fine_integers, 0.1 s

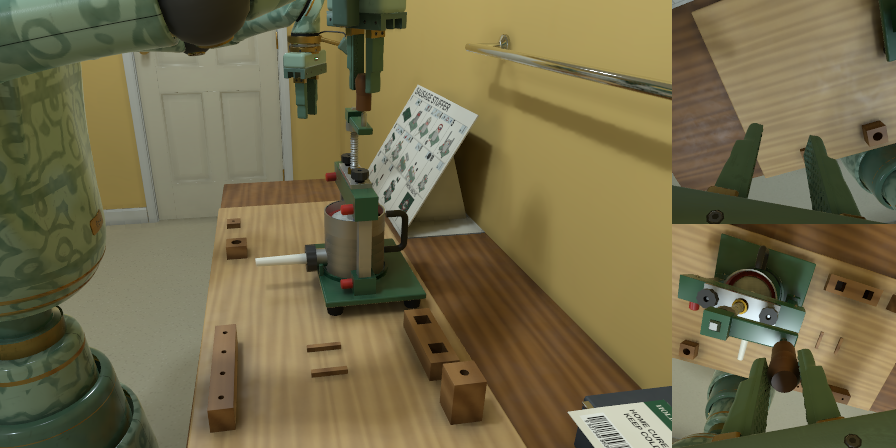R 569 -75 375, 1 3 -100, 50 -87 -2, 24. L 524 298 265, 0 0 -100, -52 -85 0, 36. Base. Camera 412 -822 485, 14 91 -39, 99 -15 -1
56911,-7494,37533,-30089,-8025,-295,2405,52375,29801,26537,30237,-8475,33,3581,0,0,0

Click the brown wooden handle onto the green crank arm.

57029,-7529,37025,-30092,-8025,-282,1426,52381,29792,26533,30236,-8475,33,3581,-13,-2,0
